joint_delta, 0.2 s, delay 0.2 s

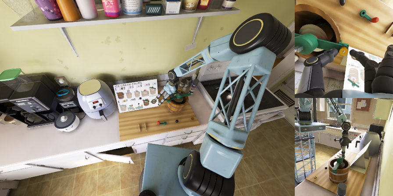R joints 18 45 34 113 -40 35 -85, 651 101 220, -1 3 -100, -61 79 3, 35, tips 0 -30 176, 30 124 157, 0 28 178, -30 122 159. Torso joints 743. Camera 13 213 1027, 60 8 -80, 13 -99 0

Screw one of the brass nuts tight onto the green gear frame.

R481494483505485492520489t500505500i500500500m500493500r500503497
